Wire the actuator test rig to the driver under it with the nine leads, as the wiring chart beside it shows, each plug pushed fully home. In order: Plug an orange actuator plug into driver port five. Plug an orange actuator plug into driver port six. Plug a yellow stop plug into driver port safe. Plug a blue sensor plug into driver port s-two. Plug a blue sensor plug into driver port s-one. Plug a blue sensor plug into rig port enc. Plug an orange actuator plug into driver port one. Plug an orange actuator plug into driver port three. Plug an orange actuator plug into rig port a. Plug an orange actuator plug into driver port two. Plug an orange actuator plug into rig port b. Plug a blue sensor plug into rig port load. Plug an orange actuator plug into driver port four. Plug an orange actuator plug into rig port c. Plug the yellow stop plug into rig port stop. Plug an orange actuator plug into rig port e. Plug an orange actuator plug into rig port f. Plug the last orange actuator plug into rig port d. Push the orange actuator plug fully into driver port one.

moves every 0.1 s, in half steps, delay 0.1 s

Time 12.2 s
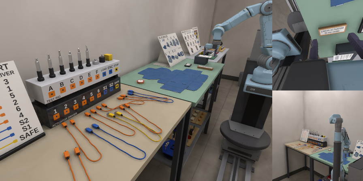C525 R663585613500600500417500555072e730492594

hold
B501500499
B505500498
B510500495
B515500492
B520500490
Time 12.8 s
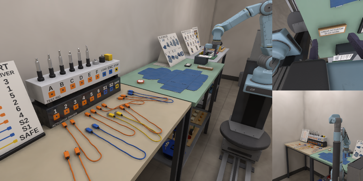C525 R662585612500600500417500556072e729492592

B525501488
B529501485
B533501483
B538502480
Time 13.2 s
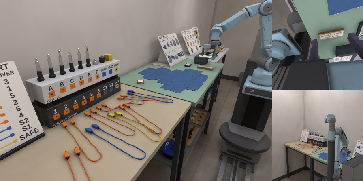C525 R657585607500600500419500559072e723492585

B543503478
B548504476
B550505475
B554506473
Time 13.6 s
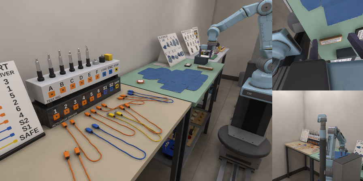C525 R649585600500600500422500563072e712492572

B558508471
B561510470
B564511469
B565513468
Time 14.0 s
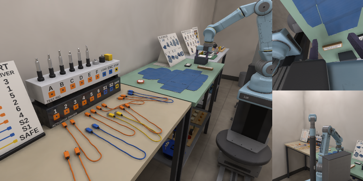C525 R636585587500600500429500570072e698492555

B566516467
B567518466
B570520465
B570522465
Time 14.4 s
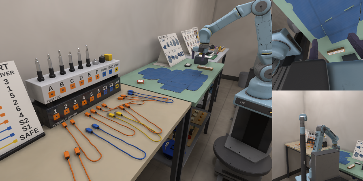C525 R623585573500600500437500577072e682492534

B570524465
B570526464
B568528464
B567530464
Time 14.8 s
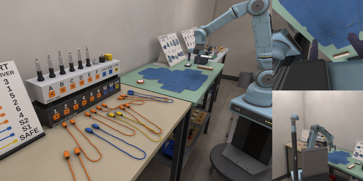C525 R610585556500600500445500584072e664492512

B565531466
B564532466
B561532467
B558533467
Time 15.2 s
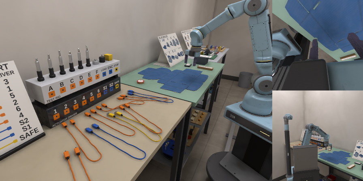C525 R599585539500600500454500589072e648492490

B553533469
B549532471
B546531473
B544531474
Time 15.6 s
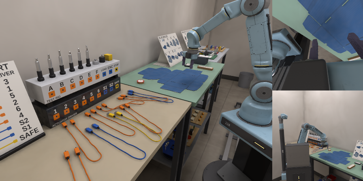C525 R590585524500600500463500593072e634492470

B540530475
B536528477
B531525480
B528523482
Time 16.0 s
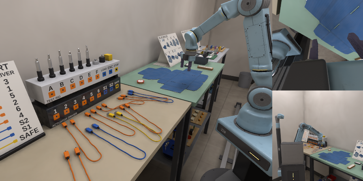C525 R584585513500600500469500595072e623492454

B524520484
B520518486
B517515488
B514512491
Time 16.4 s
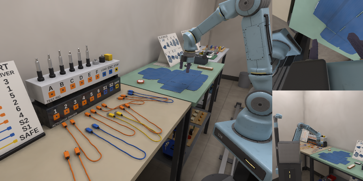C525 R579585504500600500475500597072e616492444

B509509493
B505505496
hold
hold
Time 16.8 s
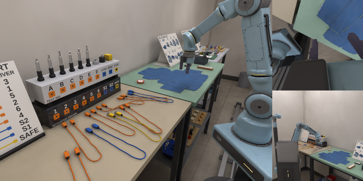C525 R578585501500600500477500597072e613492440

hold
hold
hold
hold
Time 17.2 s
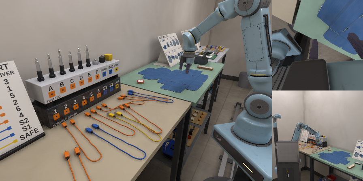C525 R578585501500600500477500597072e613492440

R500496500
R500484500e500484500
R500470500e500468502
R500458500e500458500
R500448500e503456497
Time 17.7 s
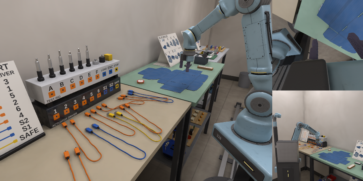C525 R578581501500600500477500597072e613489440

R500450500e503456497
R500454500e500458498
R500462500e500460500
R500464500e500460502
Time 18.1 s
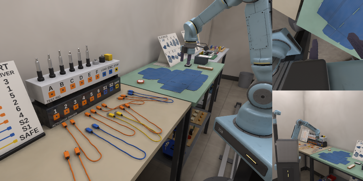C525 R578570501500600500477500597072e614479440

R500462500e500460502
R500460500e500460500
R500470500e495462503
R500486500e495474503
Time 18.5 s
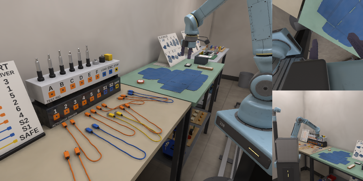C525 R578563501500600500477500597072e614470440

hold
hold
hold
hold
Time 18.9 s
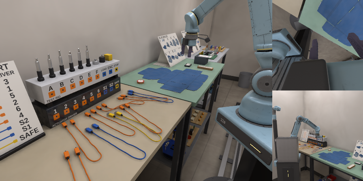C525 R578560501500600500477500597072e613467440

R476508488501506502460
R450518476503512507460
R426528464502516511460
R413532459502520511467
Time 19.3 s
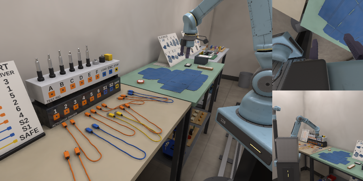C525 R573562498498600501482498598057e611467440

R406534456504522511500
R406536456503522513500
R408536456503522513500
R406534456503522513500
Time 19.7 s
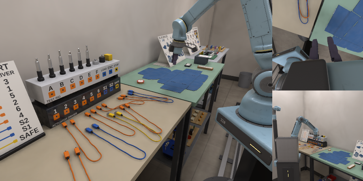C525 R555568490491600504495496600024e603470439

R404534455503522513500
R408534456503522513500
R408536456503522513500
R408536456503522513500
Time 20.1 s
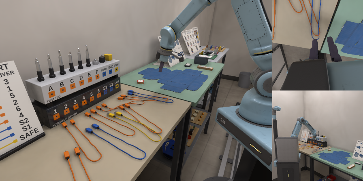C525 R532577479481598509515494599024e591475436

R407534458505520513500
R409534458505520513500
R408534456503522513500
R409534458503522513500
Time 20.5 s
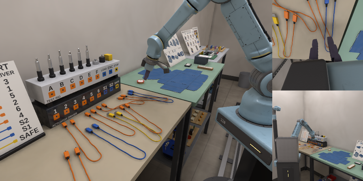C525 R512585470474595515531493595024e576482429

R409534458503522513500
R408536456503522513500
R410534456503522513500
R408534456503522513500
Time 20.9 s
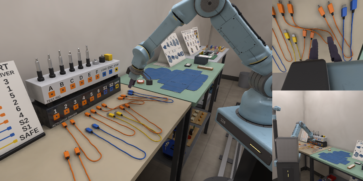C525 R492592460468592522547495588024e562493418

R407534458503520513500
R412534461503520513500
R430526467504518511500
R448520476502512509500
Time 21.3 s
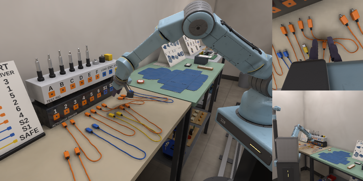C525 R474599452464589529559498580024e551510405

R474510488501506504500
R492502498
hold
hold
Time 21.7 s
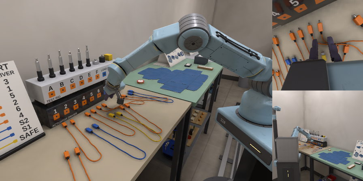C525 R465602448462587533566500575024e547517400

R492516508502498500500
R484534515502496500500
R479546518500496500500
R479546520500496500500
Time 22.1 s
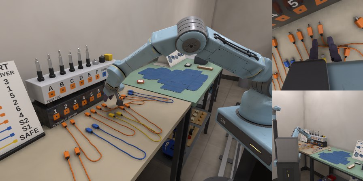C525 R463606449462586533565499576024e545521401

R482540516
R487532511
R492518506
R495506503
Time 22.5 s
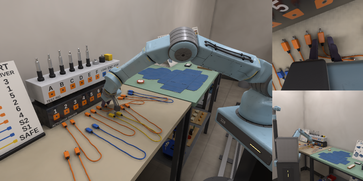C525 R459615453461586532563499578024e541528406

R498502501
hold
hold
R500500498500500500476
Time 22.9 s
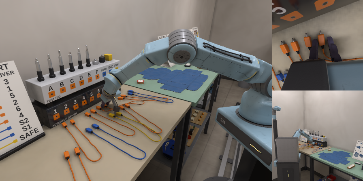C525 R458616453461586532563499578024e541530406

hold
hold
hold
hold
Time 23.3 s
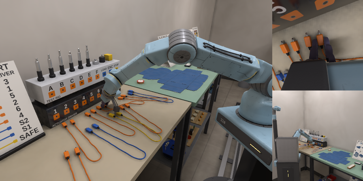C525 R458616453461586532563499577015e541530406

hold
R502496500
R510478494
R512460484500498500500
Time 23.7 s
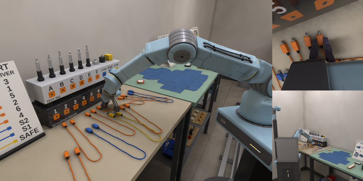C525 R459615453461586532563499577015e541529406

R491452477500490500500
R462458477500482500500
R452480493500484500500
R459498509
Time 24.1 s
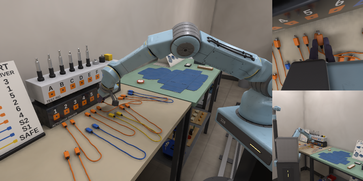C525 R456606449459586529557499582015e543524405

R477504511
R493502504
hold
hold
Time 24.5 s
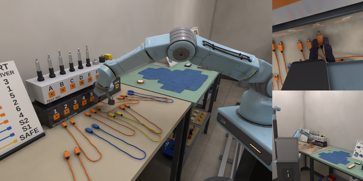C525 R450606450458586528555499584015e541528409

R495500503
R488500507
R486500509
R488500507
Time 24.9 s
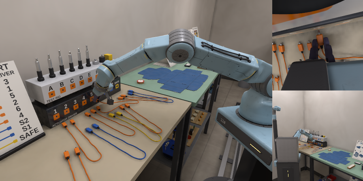C525 R449606451458586528555499584015e540530410

R488498509
R483500510
R483500510502498500500
R483500510
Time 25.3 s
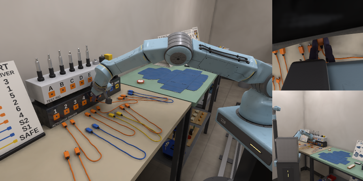C525 R447606452459587528555499583015e539533412

hold
hold
R496500501
R499500498
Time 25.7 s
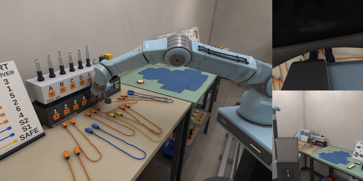C525 R446606453459587528555499583015e539534412

R500500498
hold
hold
R500500498500500500510
R500500498500500500509
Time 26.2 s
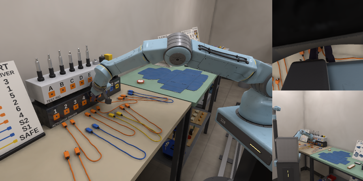C525 R446606453458586529555499584015e539533412

hold
hold
R503492497
R509476490
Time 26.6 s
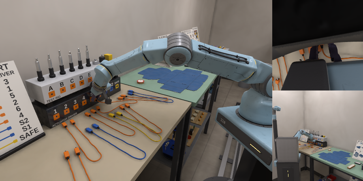C525 R446606452458586529555499584024e539533412

R524466493500496500500
R548470507500492500500e528432496
R566482526500486500503e533422518
R577496540500482500500
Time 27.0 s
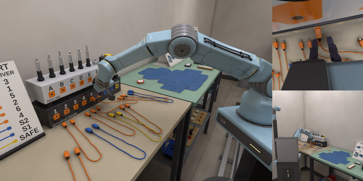C525 R452601452457586527552499585024e543523410

R583506550498480500500
R583508550498478500500
R581506548500478500500
R585506550500478500500
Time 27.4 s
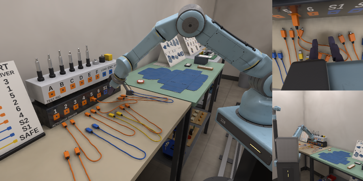C525 R470601462454586520538499592027e552507425

R572506543498480500500
R554506533498484500500
R532504520
R515502508500498498500
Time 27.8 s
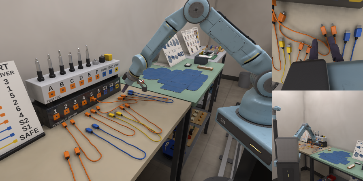C525 R485602471451586513524499597027e563499445

hold
hold
hold
R491516502500496502500
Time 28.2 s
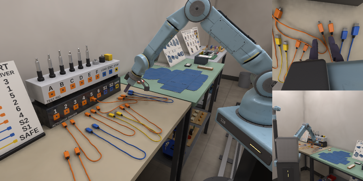C525 R487603472452587512523499597027e564499447

R480534506500494502500
R473546508500494500500
R474548506500494500500
R478542505
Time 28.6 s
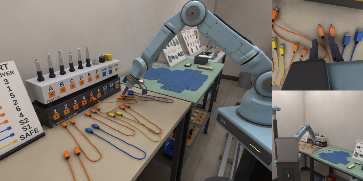C525 R484607473451586511521499598027e561504450

R483532504
R490520500
R490522500498500500473
hold
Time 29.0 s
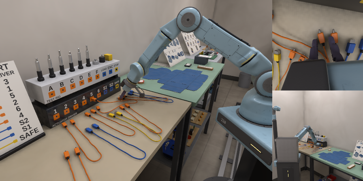C525 R481613474450586511519498598027e557510451

hold
hold
hold
hold
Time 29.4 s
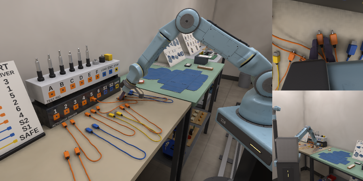C525 R480615474450586511519499598015e557511452

R500508498
R510490494
R517470490499502498500
R497458479500514500500
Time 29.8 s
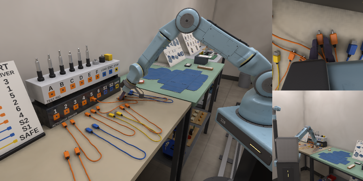C525 R480614473450586510519499598014e558510452

R467462464500526500500
R445476454500532498500
R435484454500534500500
R428492457500534500500
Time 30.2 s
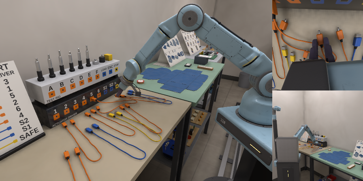C525 R475607467453587517534500594014e554507435

R430496463502530500500
R439500482502520500500
R456506504
R475506511
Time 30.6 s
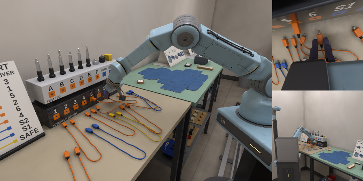C525 R461606460458586527553499585014e544520414

R493502504500502502500
hold
R500502500500500500500
hold
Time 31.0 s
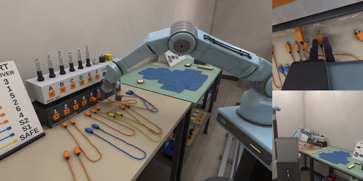C525 R457606461458586528555500584014e543523415

hold
R500494502500500498500
R497488503499500496500
R495490503
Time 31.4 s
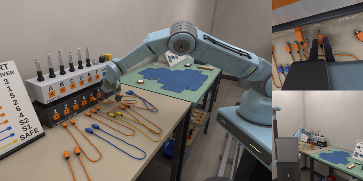C525 R457606461458587528555499584014e543523415

R493498504
R490502506
R488500507
R488498509
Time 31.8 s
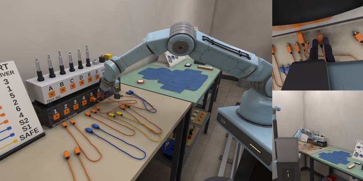C525 R456605462460587527554499584014e542525416

R486500509
R483500510
R483500510
hold
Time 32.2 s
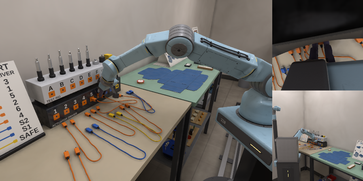C525 R454605463461588527555499583014e541527417

hold
R496500501
R499500498
R500500498
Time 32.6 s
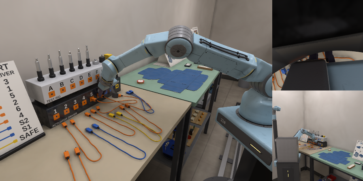C525 R454605464460588527555499584014e541527417

hold
hold
R500500498500500500510
R500500498500500500509
